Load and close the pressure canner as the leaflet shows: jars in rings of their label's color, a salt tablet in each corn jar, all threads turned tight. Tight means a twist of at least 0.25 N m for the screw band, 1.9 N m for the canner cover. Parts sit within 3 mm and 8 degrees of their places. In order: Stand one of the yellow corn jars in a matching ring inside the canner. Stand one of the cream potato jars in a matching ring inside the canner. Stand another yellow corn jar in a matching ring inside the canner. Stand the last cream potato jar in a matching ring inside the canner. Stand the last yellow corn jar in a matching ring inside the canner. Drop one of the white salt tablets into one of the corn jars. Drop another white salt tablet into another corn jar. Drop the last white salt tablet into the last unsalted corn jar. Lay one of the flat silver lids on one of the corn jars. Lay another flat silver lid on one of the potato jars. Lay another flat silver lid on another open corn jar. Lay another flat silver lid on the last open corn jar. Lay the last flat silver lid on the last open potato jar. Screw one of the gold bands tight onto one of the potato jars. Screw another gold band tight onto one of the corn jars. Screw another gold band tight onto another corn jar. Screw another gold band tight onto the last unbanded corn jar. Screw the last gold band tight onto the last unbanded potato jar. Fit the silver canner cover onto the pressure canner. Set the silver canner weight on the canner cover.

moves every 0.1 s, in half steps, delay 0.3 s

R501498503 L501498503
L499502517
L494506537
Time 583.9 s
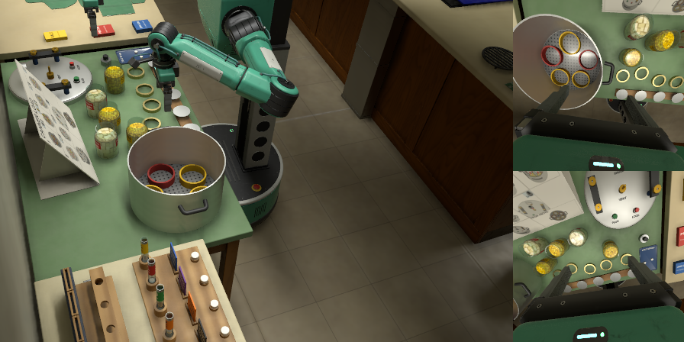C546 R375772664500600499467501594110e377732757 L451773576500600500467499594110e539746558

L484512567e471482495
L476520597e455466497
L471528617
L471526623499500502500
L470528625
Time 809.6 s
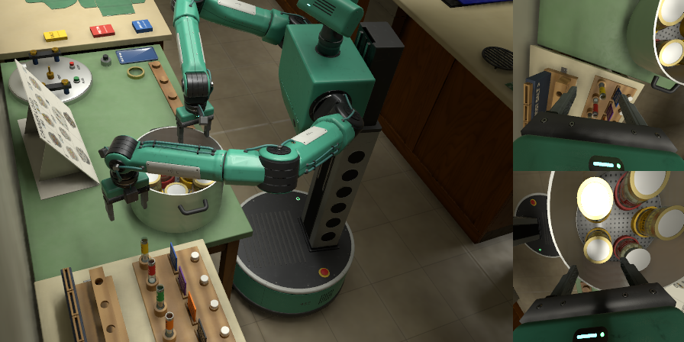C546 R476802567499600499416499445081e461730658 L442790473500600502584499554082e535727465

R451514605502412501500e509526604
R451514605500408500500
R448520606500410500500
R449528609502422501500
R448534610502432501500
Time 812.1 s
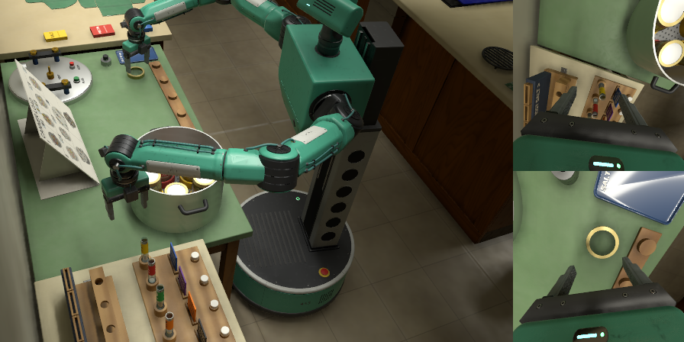C546 R405841707500600499555501583089e489760739 L442790474500600501584499554082e535727465

R503498499500498500500
hold
hold
hold
hold
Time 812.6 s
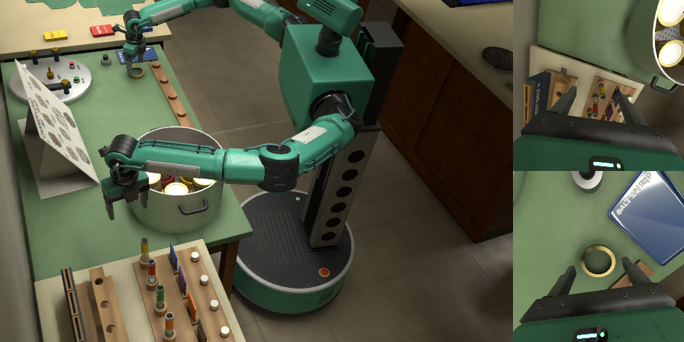C546 R402846712499600500528501596089e488763738 L442790474500600501584499554082e535727465

R504496497
R504496495
hold
hold
hold
R503510499
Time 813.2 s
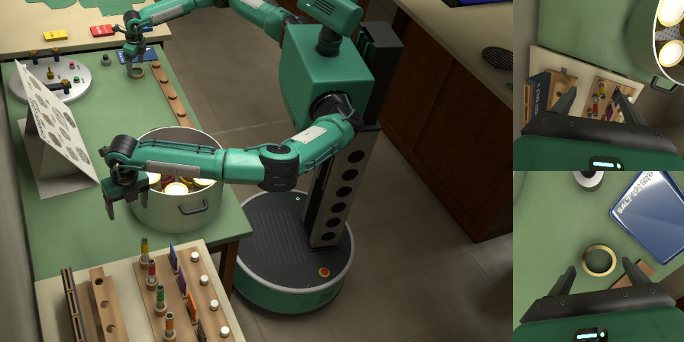C546 R402846711499600500528501596089e488763738 L442790474500600501584499554082e535727465

R503522499e488502488
R503526499e486506487
R500524500
R503518499
R501506498
R503500499
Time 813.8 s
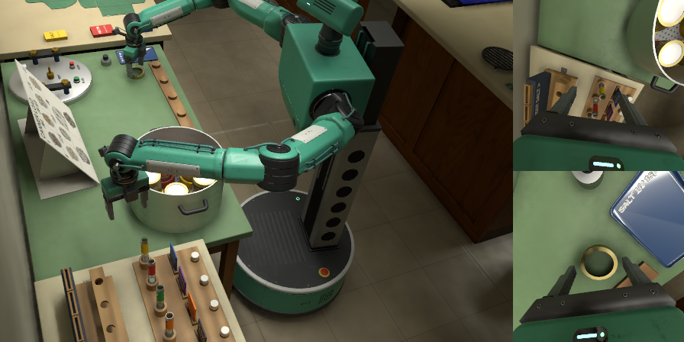C546 R402850711499600500528501596089e487763737 L442790474500600501584499554082e535727465

R503498499500500500460
R502498501500500500460
R502496501502500501460
R503496499
hold
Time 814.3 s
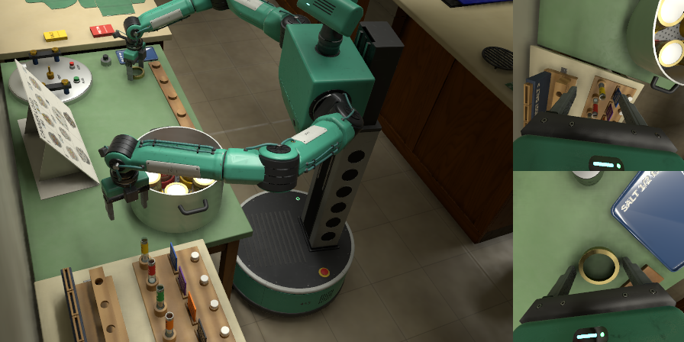C546 R402853711499600500528501596089e486764736 L442790474500600501584499554082e535727465

R503498499500500500460
R501496498500500500490
R503478493500498500490
R509458482500498500490
R519440451
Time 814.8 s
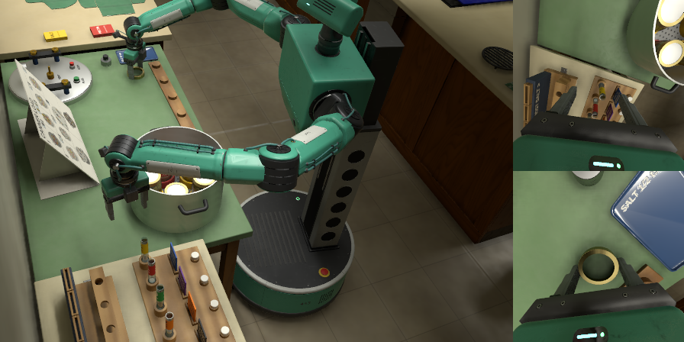C546 R402853711499600500528500596072e486764737 L442790474500600501584499554082e535727465

R529434421
R534438399
R536448391
R537454389e477480478 Le494502504
R539458390e473478472
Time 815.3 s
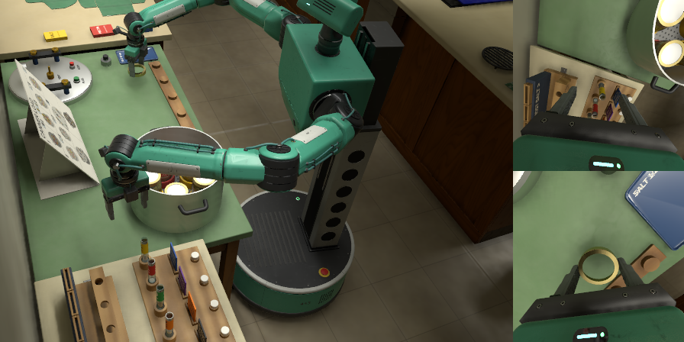C546 R406840699499600500528500596072e488760738 L442790474500600501584499554082e535727465

R538456387498498499500
R537458389
R538458387
R537458389
R537456389e458480443
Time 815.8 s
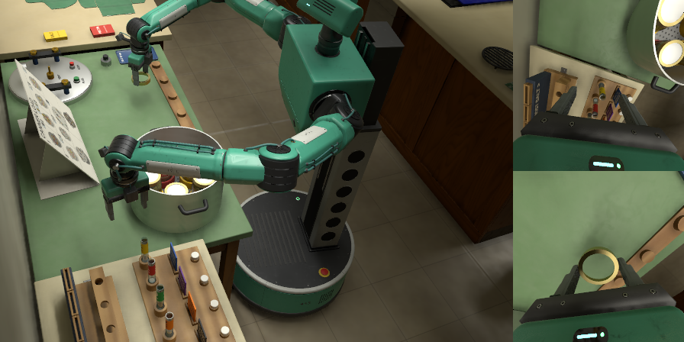C546 R416828669499600500527500596072e483755733 L442790474500600501584499554082e535727465

R538456387e457474436
R538458387500498500500
R537460389
R538458392
R538458392
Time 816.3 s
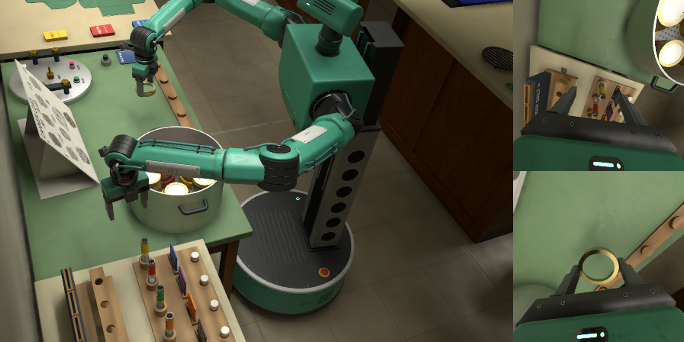C546 R425817638499600500527500596072e473750720 L442790474500600501584499554082e535727465

R536458391e468472412
R538458387
R537458389
R537462389
R538466387
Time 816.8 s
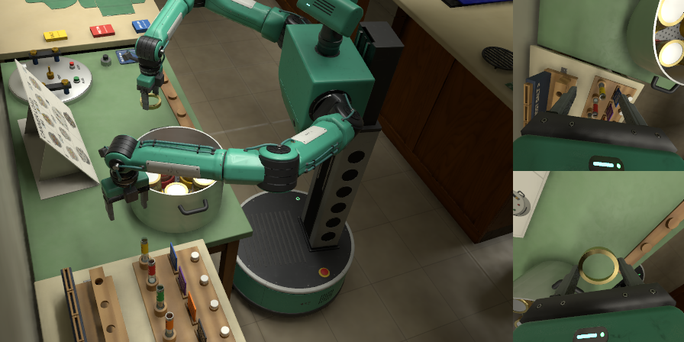C546 R435806608499600500526500597072e464744699 L442790474500600501584499554082e535727465

R538470387499498502500
R538472387e497484390
R538480392e502488397
R528524416e501514414
R520572443e498540439
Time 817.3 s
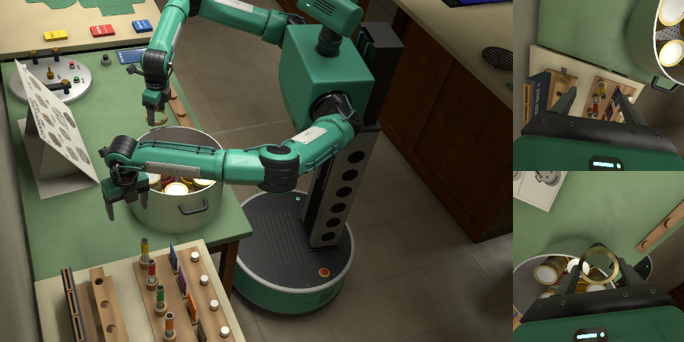C546 R445797577499600500525500597072e459739672 L442790474500600501584499554082e535727465

R510580474
R503558493
R501528503
hold
R503498504
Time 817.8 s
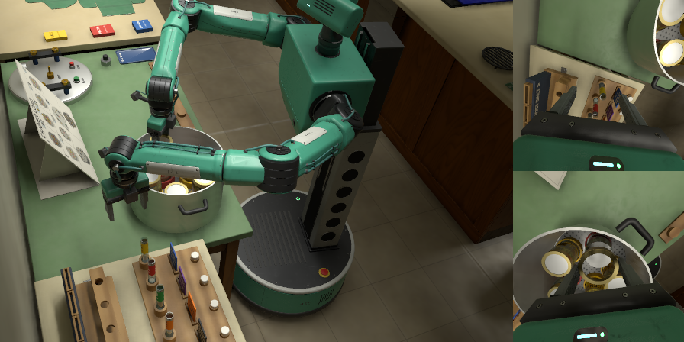C546 R450809560499600500525500597072e459742653 L442791473500600502584499554082e535727465

hold
hold
hold
R500498504
R499498506
hold
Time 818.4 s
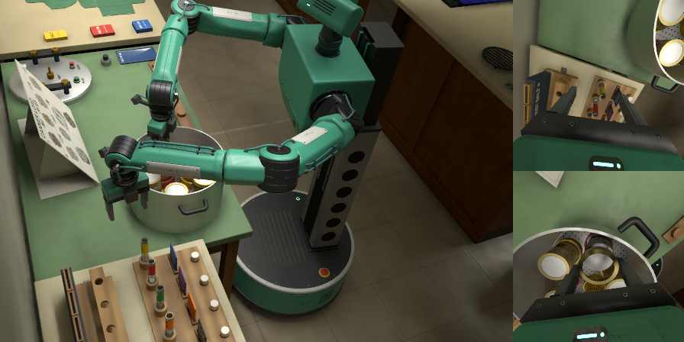C546 R451811560499600500525501597072e459744653 L442791473500600502584499554082e535727465

hold
hold
R501512503
R501524503
R503526504
R504520502
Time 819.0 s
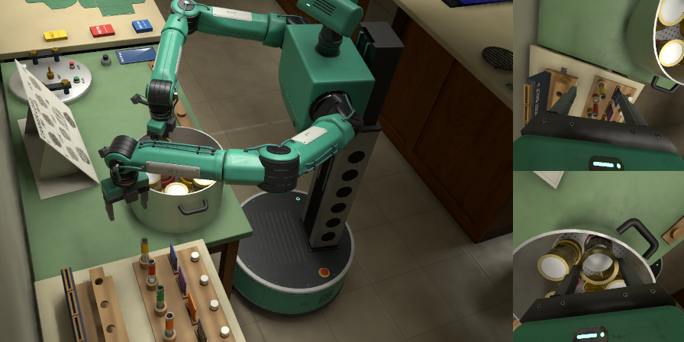C546 R450811561499600500525501597072e459744653 L442790474500600502584499554082e535727465

R502514501
R501510503
R501506503
R501504503
R501506503
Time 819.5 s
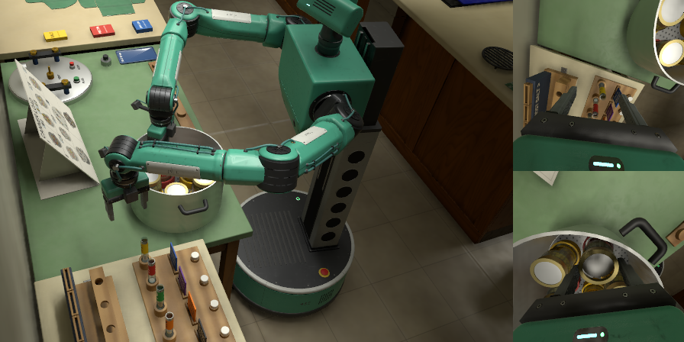C546 R450817561499600500525501597072e459748653 L442790474500600502584499554082e535727465

R503506504
hold
hold
hold
R501504503
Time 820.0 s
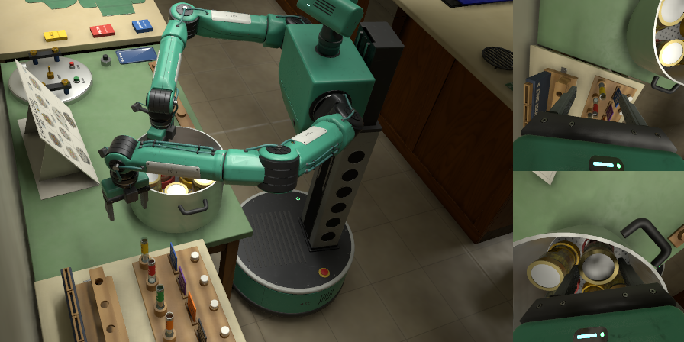C546 R450819561499600500525501597072e458749653 L442790474500600502584499554082e535727465

R501510503498506499500
R502508501498546499500
R502504501500590500500
R500504500500612500500
R500504500500616500500e502494492
R500504500500616500500
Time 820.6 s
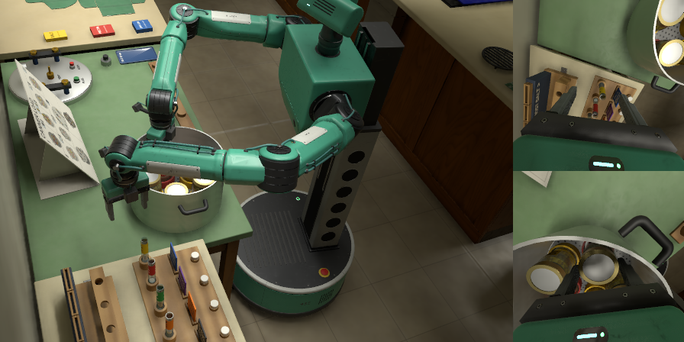C546 R450820561499600499538501592072e458750653 L442790474500600501584499554082e535727465

R502504501500616500500
R502504501500618500500
R500504500497616501500
R500504500497616501500e502490496
R499504502500616500500
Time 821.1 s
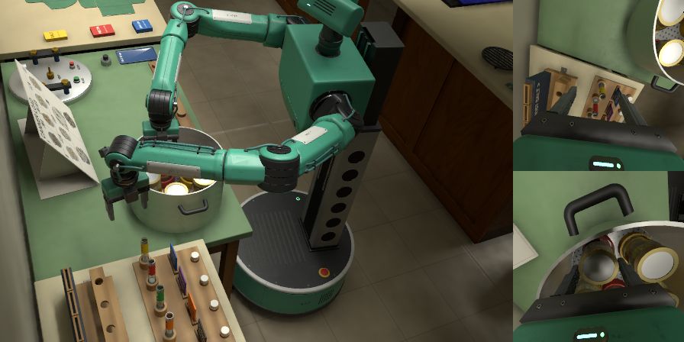C546 R450821561499600500599501513072e459747652 L442790474500600501584499554082e535727465

R499504502500616500500
R499504502500616500500
R499504502500616500500
R500504504499616502500
R500504504499618502500
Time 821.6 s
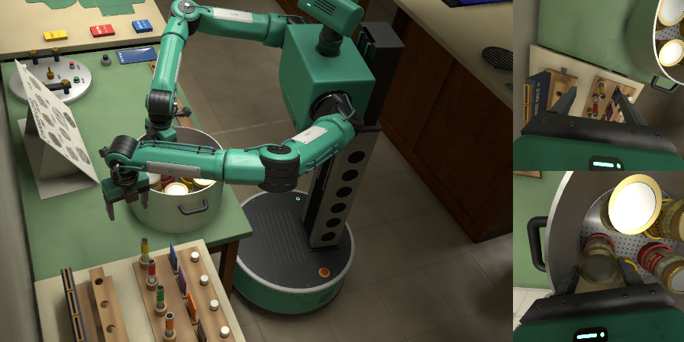C546 R450821561500600500560500420072e459744651 L442790473500600502584499554082e535727465

R498504504500616500500e504484491
R498504504500618500500
R500504504499616502500
R502504505500616500500
R502504505500608500500
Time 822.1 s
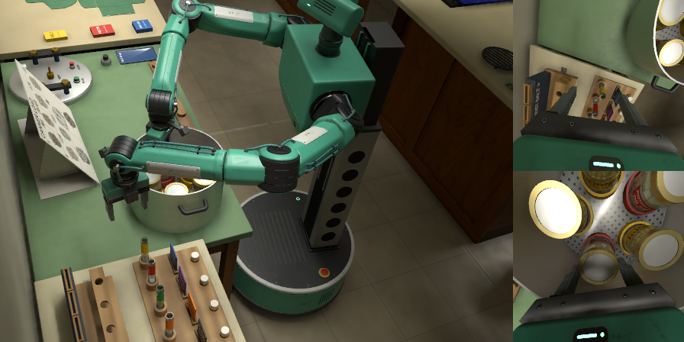C546 R450821560500600499459499409072e460741650 L442790473500600502584499554082e535727465

R502504505500568500500
R502504505502526501500
R502502505502506501500
hold
hold
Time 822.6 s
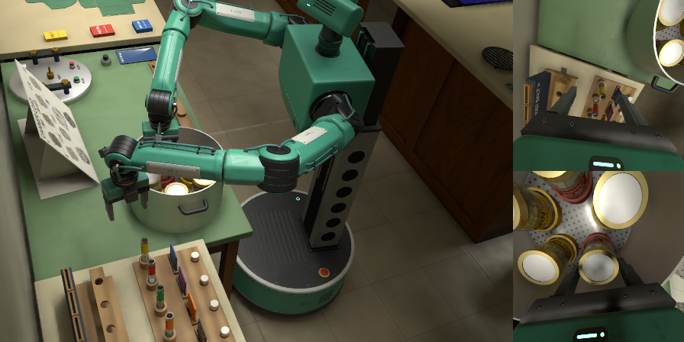C546 R450821560500600499403499477072e461736649 L442790474500600502584499554082e535727465

R502502505500500500510
R502502505500500500509
hold
hold
R501498503500494500500
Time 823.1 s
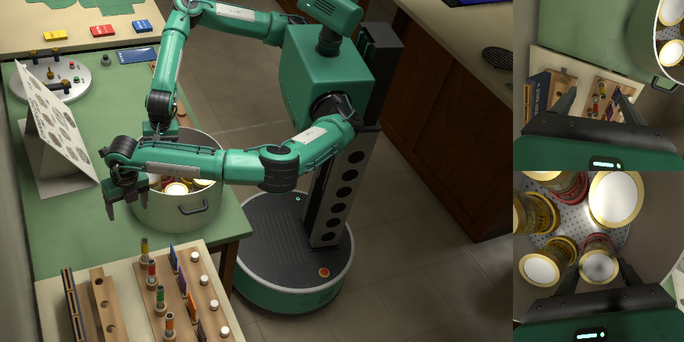C546 R450821560500600499402499480076e461736649 L442790474500600502584499554082e535727465

R502496501500462500500
R502494501500426500500
R502494501499406502500
R501498503499398502500
R503498504500398500500
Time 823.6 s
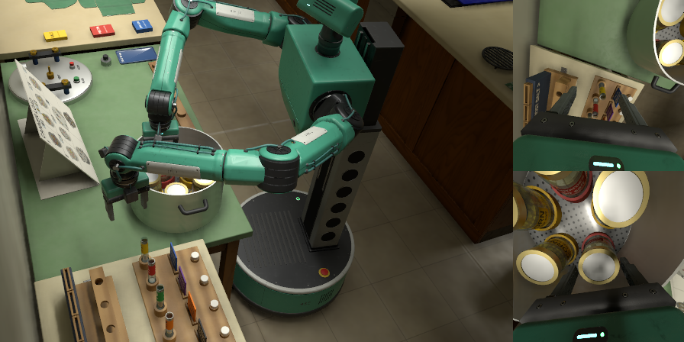C546 R450822561500600499405500469081e461737649 L442790474500600502584499554082e535727465

R504498502500398500500
R502498501500398500500
R501498503500396500500
R501498503500396500500e499508497
R502498501500398500500
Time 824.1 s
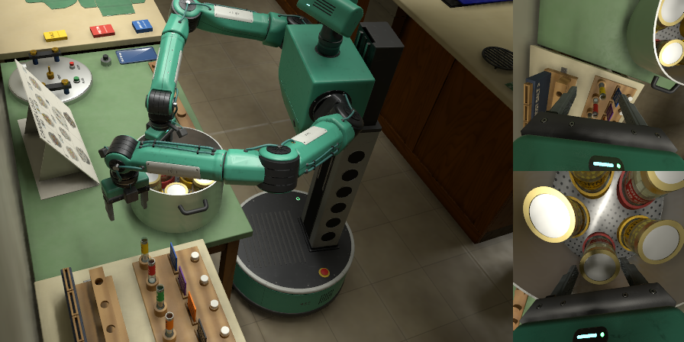C546 R450821561500600499467499406081e460741651 L442790474500600502584499554082e535727465

R502498501500398500500
R503500504500398500500
R501498503500398500500
R501498503498404499460
R501498503498440499460
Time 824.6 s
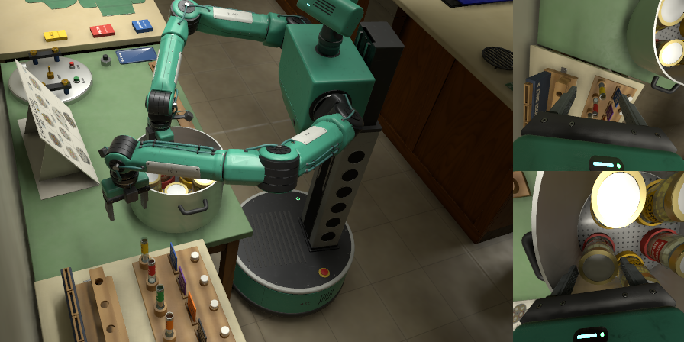C546 R450821560500600500558500419081e459744651 L442790474500600502584499554082e535727465

R501500503500478500460
R504498502500496500490
R503500504499504502490
R503506504499520502490
R501512503500540500500
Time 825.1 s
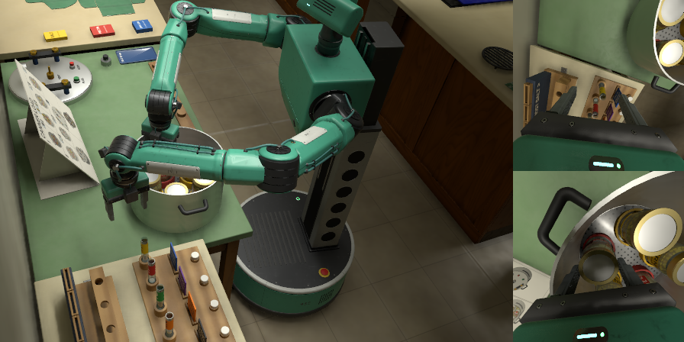C546 R450821561500600500595500470072e459747652 L442790474500600501584499554082e535727465

R501518503500566500500
R501524503500584500500
R501524503500588500500e502500492
R501524503501586498500
R500522504501584498500
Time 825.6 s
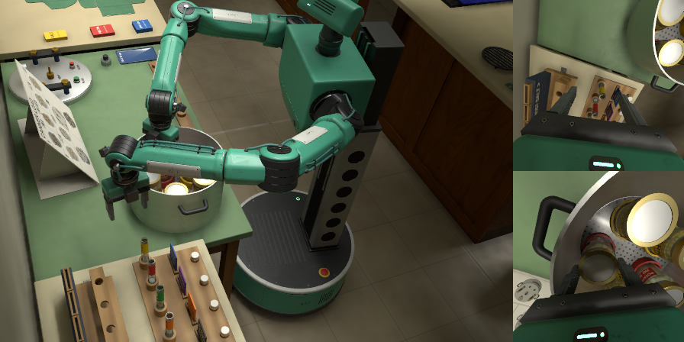C546 R450821561499600499584500445072e459746652 L442790474500600501584499554082e535727465

R500522504501584498500
R500522504501584498500
R500522504500584500500
R500522504500584500500
R502522505501584498500
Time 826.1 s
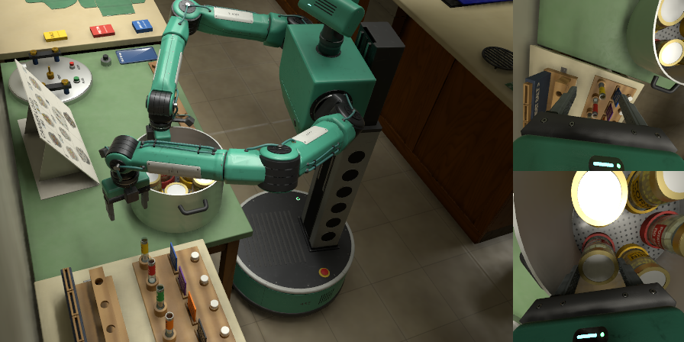C546 R450822560499600499521499402071e459744651 L442790474500600502584499554082e535727465

R502520505501582498500
R502520505500582500500
R501520507500584500500
R501520507500584500500
R501520507501582498500e502496490 L501498503
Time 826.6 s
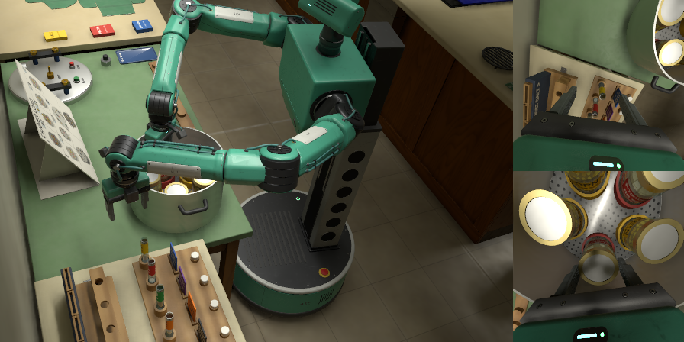C546 R450822560499600499448499414071e460742650 L442790474500600501584499554082e535727465

R501520507501578498500
R501520507500552500500
hold
R503518504
hold
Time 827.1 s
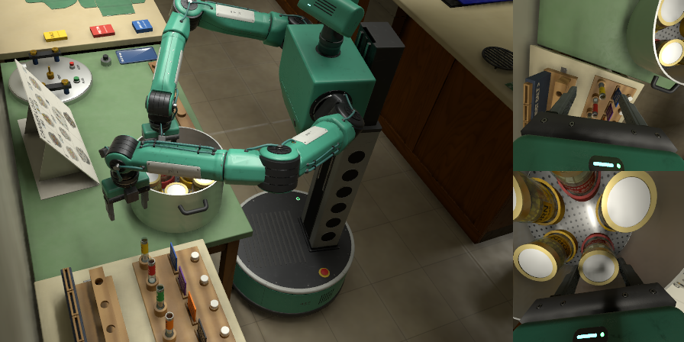C546 R450822560499600499405499470072e461738649 L442790474500600501584499554082e535727465

R503516504
R504506502501502498500
R504494500501500498500
R504492500 L501498503497500501500
hold
R504494500
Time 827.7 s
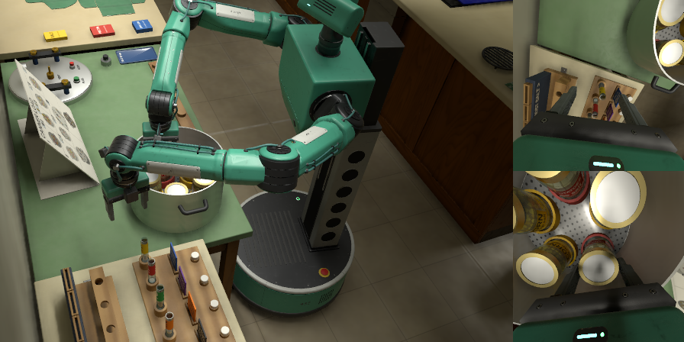C546 R450822560499600499402499478071e461738649 L442791474500600501584499554082e535727465

R504496502500500500510
R501498503
R501498503
hold
R501496503 L501494503
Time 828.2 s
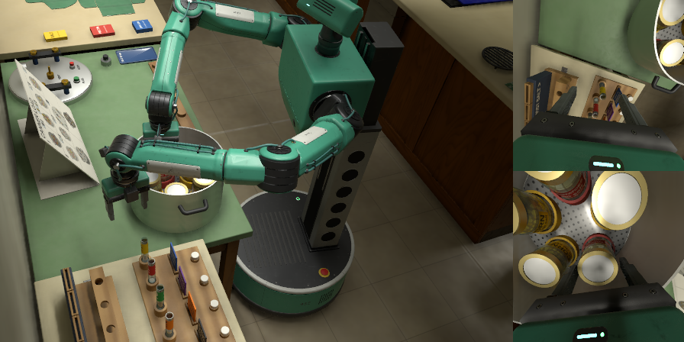C546 R450822560500600500403500478081e461738648 L442790474499600500584500554082e535727465

R501480503 L504476502
R501454503 L504454502
R503420504 L503444504
R503398504 L503446504
R503412504 L503468504
R502440501 L501488503
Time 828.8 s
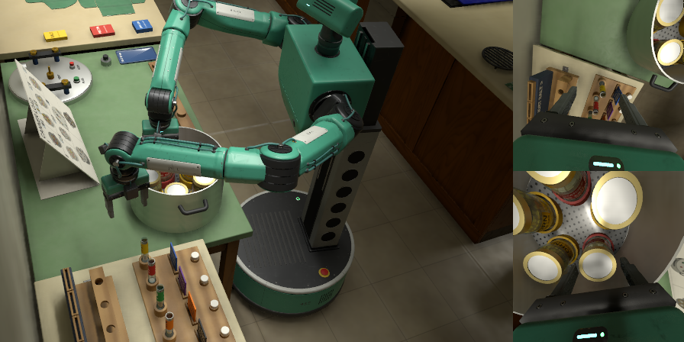C546 R450817560500600500402500478081e461735649 L442786473500600500584500554082e536726465

R502470501500500500500
hold
hold
hold
hold
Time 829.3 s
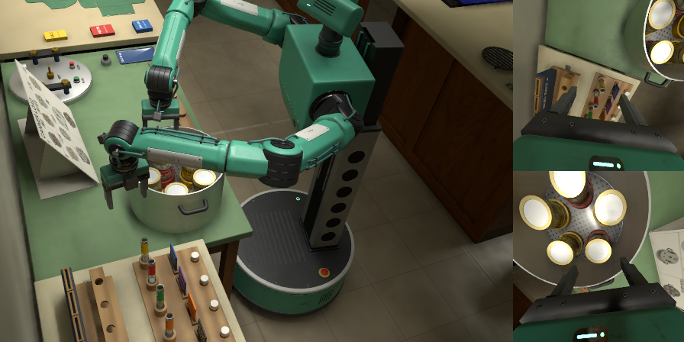C546 R451798560500600500403499478081e463726651 L442779474500600500584500554082e536723466

hold
R502500501
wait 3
B501498500
B505493500
B511485500
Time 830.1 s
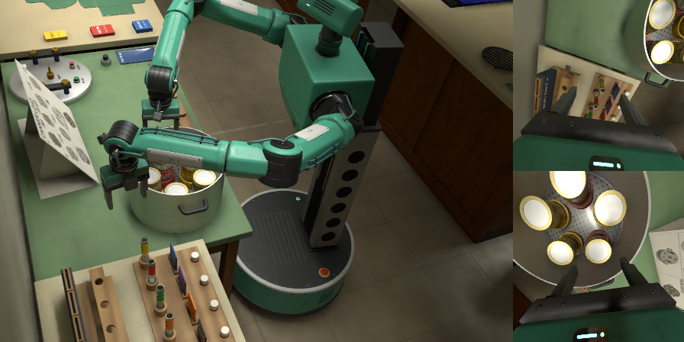C546 R451799560499600500403499478081e463726651 L442779474500600500584500554082e536723466

B518476500
B524468501
B528462501
B532457501
B535452500
